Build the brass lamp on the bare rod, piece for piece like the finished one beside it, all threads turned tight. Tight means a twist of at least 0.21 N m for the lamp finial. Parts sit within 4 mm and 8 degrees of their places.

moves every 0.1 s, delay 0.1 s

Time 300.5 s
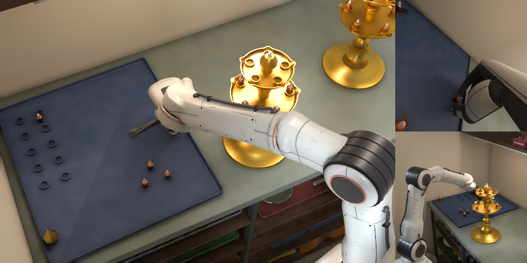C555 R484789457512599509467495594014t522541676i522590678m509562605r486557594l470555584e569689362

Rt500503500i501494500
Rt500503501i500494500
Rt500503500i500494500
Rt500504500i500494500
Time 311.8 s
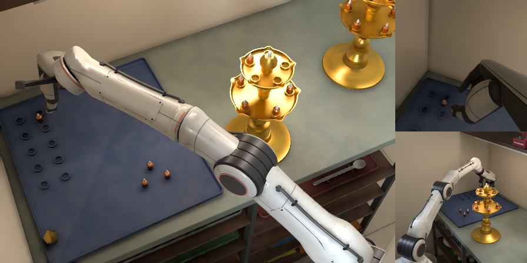C555 R403778467471596496469495595022t521536677i522597678m509561605r486557594l470556585e525727385

R499503499500500501500
R501499500
hold
R500499499
R495504497500501500500
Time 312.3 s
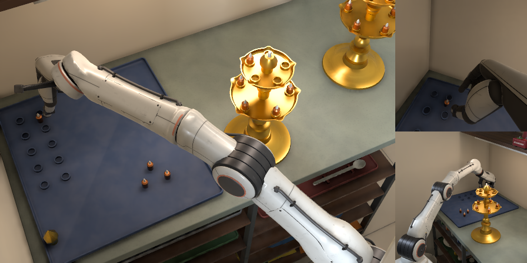C555 R403779467471596496469495595022t521536677i522597678m509561605r486557594l470556585e524727385

R490509495
R489516495500501500500
R492519497
R495518498
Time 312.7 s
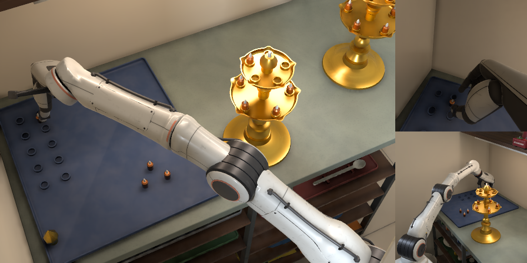C555 R398785465471596496471495595022t521536677i522597678m509561605r486557594l470556585e520733385

R497514498
R500508499
hold
hold
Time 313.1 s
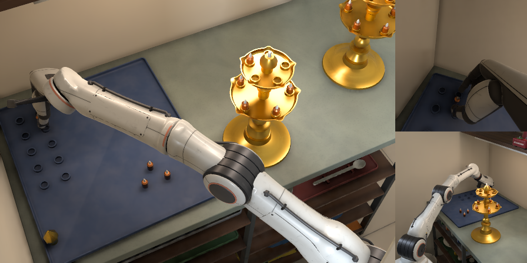C555 R397789465471596496470495595021t522536677i522597678m509561605r486557594l470556585e520734385

Rt500503500i500498500
Rt500505500i500496500
Ri500495500
Rt500506500i500495500
